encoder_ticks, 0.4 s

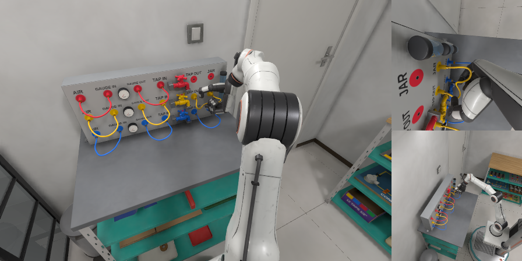R joints 34 27 73 7 86 52, 717 -213 146, 55 74 -39, -5 -43 -90, 25, tips 23 35 156, 23 101 156, 9 62 105, -14 57 94, -31 56 85. Torso joints 357. Base. Head -23 38. Camera 21 121 586, 72 -31 -62, -40 -92 0
2430,2351,2879,2124,3031,2644,25,23,35,156,23,101,156,9,62,105,-14,57,94,-31,56,85,357,0,0,2048,1781,2486

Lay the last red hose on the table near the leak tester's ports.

2455,2285,2977,2134,3015,2610,26,24,34,154,23,100,156,9,62,106,-14,57,94,-30,56,85,357,0,0,2048,1781,2486
